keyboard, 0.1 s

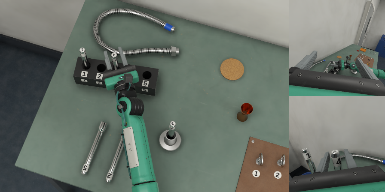R -119 1489 717, -29 1 96, 96 0 29, 40. L -441 1191 603, 95 7 31, 31 3 -95, 110. Camera 1675, -1 94 35, 100 1 0

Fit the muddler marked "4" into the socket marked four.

-
